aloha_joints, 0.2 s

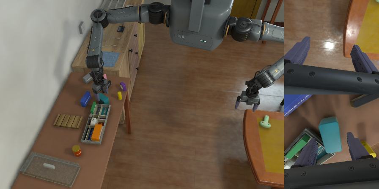R joints 80 73 -105 95 -66 -5 39, 411 -480 746, 0 0 -100, -95 30 0, 67. L joints 64 97 -106 137 -56 -27 129, 187 399 746, 0 0 -100, -14 99 0, 94. Torso joints 580. Base. Camera 1331 202 1974, -62 -26 -74, -37 93 -2
[1.108, 1.694, -1.848, 2.384, -0.976, -0.465, 2.250, 1.00, 1.398, 1.268, -1.839, 1.652, -1.143, -0.083, 0.676, 0.72, 0.580, 0.000, 0.000, 0.000]

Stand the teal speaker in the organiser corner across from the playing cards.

[1.109, 1.694, -1.848, 2.383, -0.975, -0.464, 2.250, 1.00, 1.367, 1.249, -1.847, 1.627, -1.106, -0.088, 0.661, 0.41, 0.580, 0.000, 0.000, 0.000]
